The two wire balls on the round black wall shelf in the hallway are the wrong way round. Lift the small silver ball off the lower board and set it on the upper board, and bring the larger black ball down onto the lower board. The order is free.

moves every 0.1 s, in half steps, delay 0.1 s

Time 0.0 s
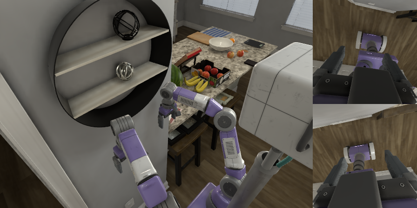C542 R513708441500600500571500571094e578662405 L471684361500600500571500570094e507651300

hold
R505500494 L502490507505500504500
R514500486 L505474517513500513500
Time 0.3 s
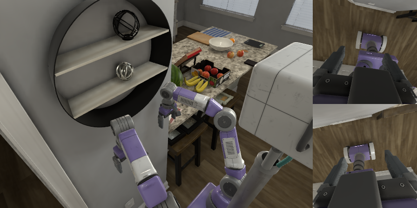C542 R514708440500600500571500571094e578661404 L471684361499600501571500570094e507651300

R529500474 L510458526519500521500
R540500463 L513450531524500524500
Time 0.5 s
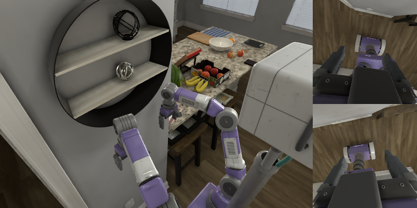C542 R516708438500600500571500570094e582659402 L472680364492599508571500570094e509650298

R548498454 L512446533526500526500
R550498448 L511444534526500526500
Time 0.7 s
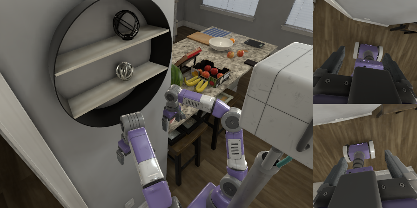C542 R522708433500600500571500570094e588657399 L473674368482597517571500571094e510650295

R547500451 L511442534526500526500
R541500459 L514442534526500526500
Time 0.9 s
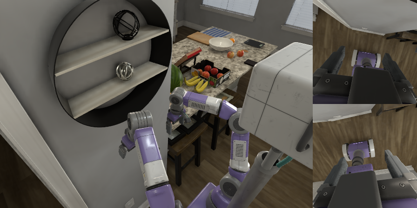C542 R527708427500600500571500570094e594654394 L474667371473593526571500571094e511650294

R529500470 L514442534528500525500
R515500484 L511442534528500525500
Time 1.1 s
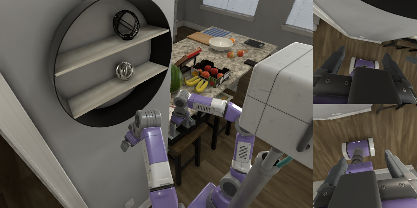C542 R530708424500600500571500570094e598653391 L476661375464586536571500571094e512650292

R505500494 L511442534525500526500
L512442536526500526500
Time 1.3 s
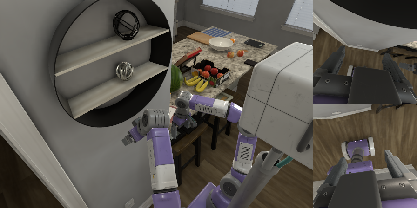C542 R531708423500600500571500570094e598653390 L477655379456579544571500571094e512649291

R502500501 L514440534527500527500
L515440533527500527500
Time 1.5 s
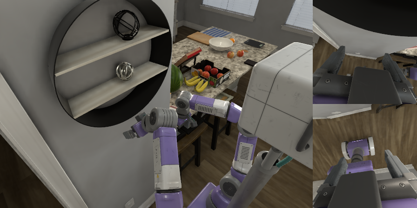C542 R531708423500600500571500571094e598653390 L479648383449569551571500571094e513649290

L513440531526500526500
L515440533526500526500
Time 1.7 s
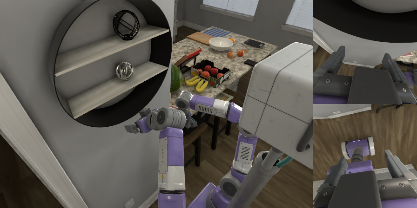C542 R531708423500600500571500570094e598653390 L480641386443559557571500571094e514649290

L515438533527500527500
L516438531527500527500
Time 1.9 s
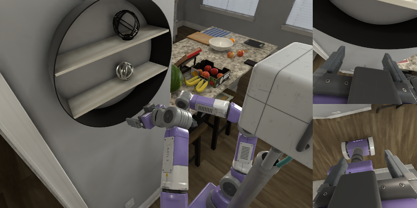C542 R531708423500600500571500570094e598653390 L482635389437547562570500571094e514649291

L516438531526500526500
L516438531526500526500
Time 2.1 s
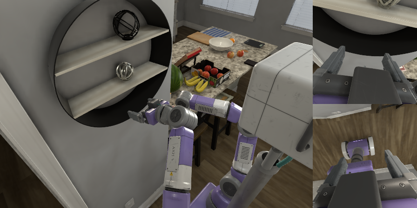C542 R531708423500600500571500570094e598653390 L484628393433534566570500571094e515649292

L516438531527502527500
L517438529527502527500
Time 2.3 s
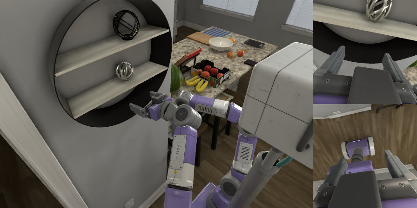C542 R531708423500600500571500570094e598653390 L485621396431521569571500571094e516649293

L516436528526500526500
L517436529526500526500
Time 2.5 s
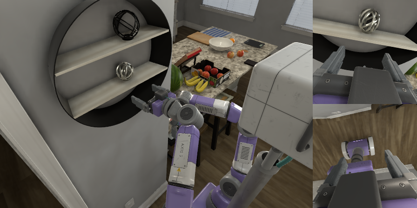C542 R531708423500600500571500570094e598653390 L487614399430507571571500571094e516648294

L517444527524500524500
L515454520521500519500
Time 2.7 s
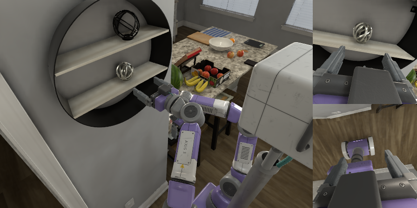C542 R531708423500600500571500570094e598653390 L489608402430494571571500571094e517648297

L508470512513500513500
hold
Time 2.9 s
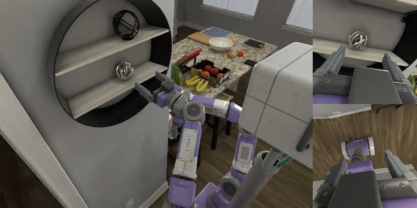C542 R531708423500600500571500571094e598653390 L490604404430487570571500571094e518648298

L499498502
hold
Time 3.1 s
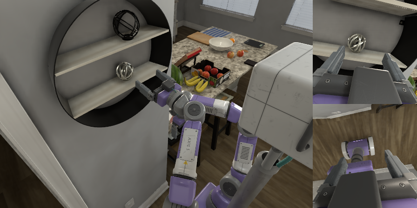C542 R531708423500600500571500570094e598653390 L490604404430486570571500571094e518648298

L500500500
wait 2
R500494500e500494500 L500494500502500501500e503492497
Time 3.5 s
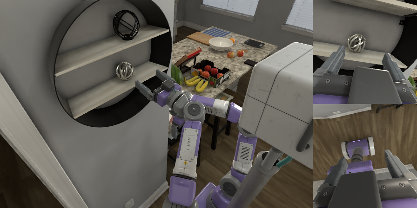C542 R531708423500600500571500570094e598653390 L490604404430487570571500571094e518648298

R500482500e500482500 L500482500e503482497
R500470500e500470500 L501470498500500500500e501470498
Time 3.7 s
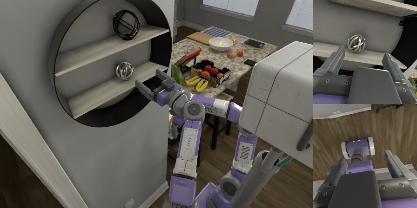C542 R531706423500600500571500570094e598651390 L490602404430486570571500570094e518646298

R500462500e500462500 L498462499e500462500
R500452500e500458500 L500454500e500458503
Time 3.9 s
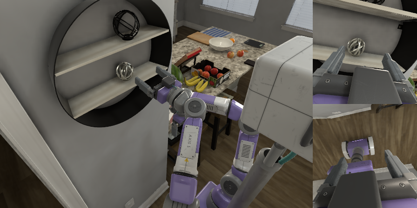C542 R531702423500600500571500570094e598647390 L490598404430486570571500571094e518642298

R500448500e500458500 L500448500e501458506
R500452500e500460500 L500452500e502458504
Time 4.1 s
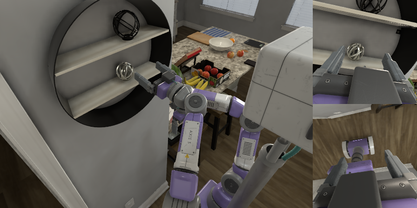C542 R531696423500600500571500571094e598642390 L490592404430486570571500571094e518638299

R500458500e500460500 L500458500e502460501
R500460500e500460500 L500460500e500460500
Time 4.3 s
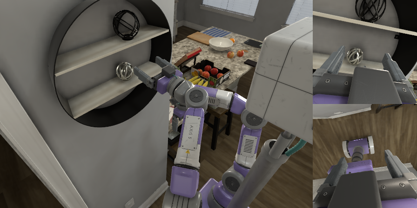C542 R531691423500600500571500570094e598638390 L490587404430486570571500571094e518633299

R500462500e500460500 L500462500e498460499
R500460500e500460500 L500460500e500460500
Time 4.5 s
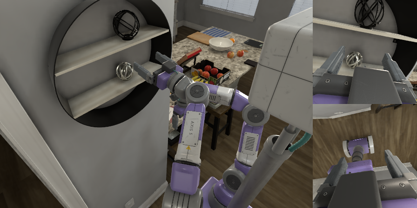C542 R531687423500600500571500571094e598633390 L490583404430486570571500571094e518629299

R500462500e500460500 L500462500e500460500
R500460500e500460500 L500460500e500460500
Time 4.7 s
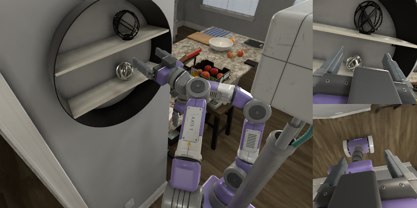C542 R531682423500600500571500571094e598629390 L490579404430486570571500571094e518624299

R500462500e500460500 L500462500e500460500
R500462500e500460500 L500462500e500460500
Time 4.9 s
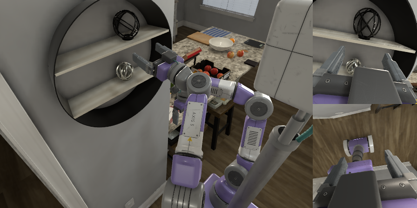C542 R531678423500600500571500570094e598625390 L490574404430486570571500571094e518620299

R500462500e500460500 L500460500e500460500
R500460500e500460500 L500460500e500460500
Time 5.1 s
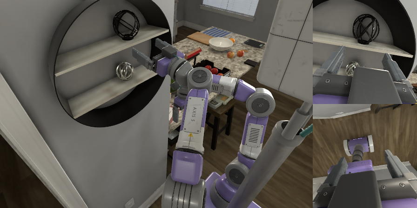C542 R531674423500600500571500571094e598620390 L490570404430486570571500571094e518616299

R500460500e500460500 L500462500e500460500
R500460500e500460500 L500460500e500460500
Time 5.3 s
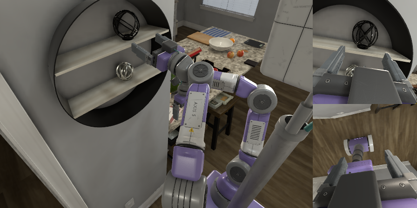C542 R531669423500600500571500570094e598616390 L490566404430486570571500571094e518611299

R500460500e500460500 L500460500e500460500
R500462500e500460500 L500462500e500460500
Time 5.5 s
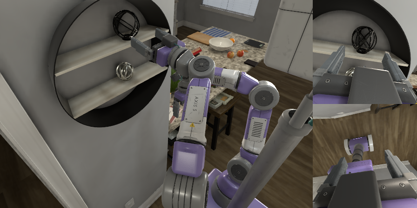C542 R531665423500600500571500571094e598612390 L490561404430486570571500571094e518607299

R500468500e500460500 L500468500e498460496
R500478500e502466501 L500478500e497466495
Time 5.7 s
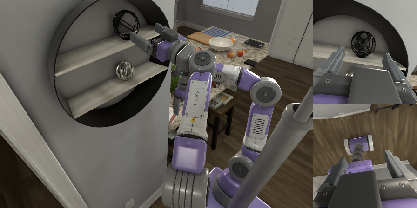C542 R531661423500600500571500570094e598607390 L490558404430486570571500571094e518603299

Re502482501 L500490500e498482496
hold
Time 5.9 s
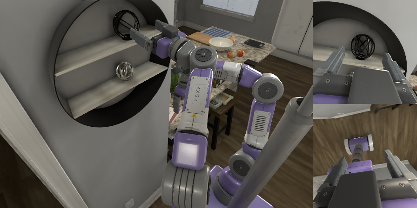C542 R531660423500600500571500570094e599605390 L490557404430486570571500571094e518600298

hold
hold
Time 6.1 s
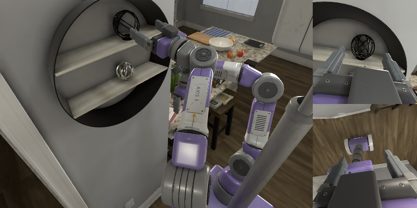C542 R531660423500600500571500570094e599605390 L490557404430486570571500571094e518600298

hold
L486504511
L471510523
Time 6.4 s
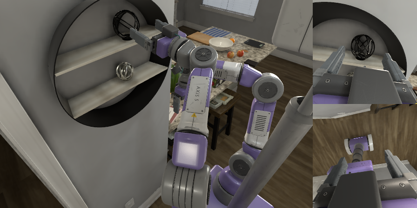C542 R531660423500600500571500570094e599605390 L490557404430486570571500570094e518600299

L466514526
L470512522
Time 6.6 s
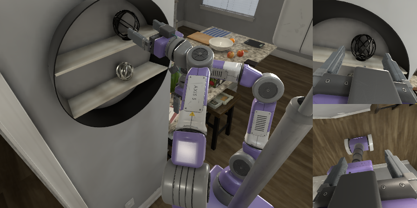C542 R531660423500600500571500571094e599605390 L487558407430486570571500571094e517601300

L483506512
hold
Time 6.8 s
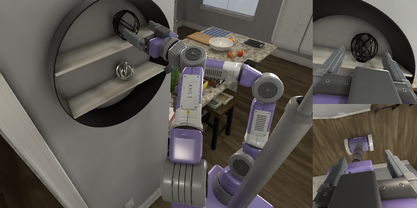C542 R531660423500600500571500570094e599605390 L483559409430486570571500571094e517601301

hold
hold
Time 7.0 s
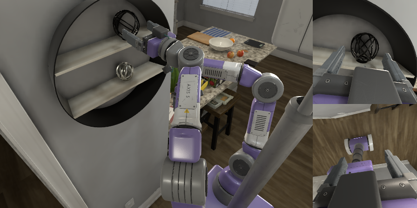C542 R531660423500600500571500570094e599605390 L483559409430486570571500571094e517601301

L486500514
L472498529
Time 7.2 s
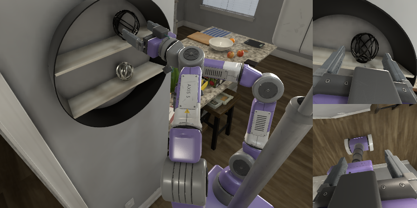C542 R531660423500600500571500570094e599605390 L483559409430486570571500570094e517601302

L464500535
L464500535
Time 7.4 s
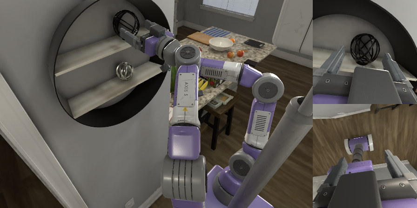C542 R531660423500600500571500571094e599605390 L480559413430486570571500571094e517601306

L468500533
L471500530
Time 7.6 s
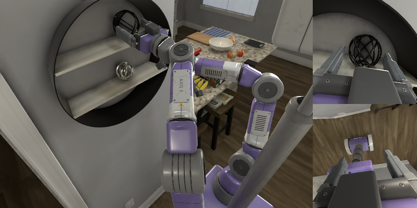C542 R531660423500600500571500570094e599605390 L476559417430486570571500571094e517601310

L473500527
L477498522
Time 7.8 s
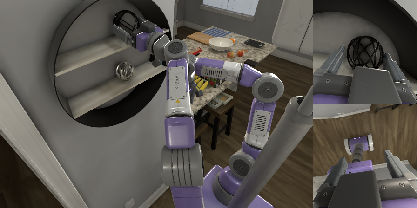C542 R531660423500600500571500571094e599605390 L472559420430486570571500571094e517602313

L486498514
L495500503
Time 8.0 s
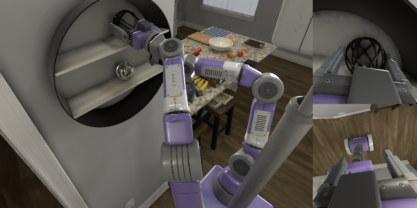C542 R531660423500600500571500570094e599605390 L470559422430486570571500571094e516602315

hold
hold
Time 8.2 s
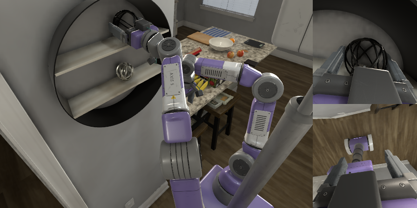C542 R531660423500600500571500570094e599605390 L470559422430486570571500571094e516602315

hold
hold
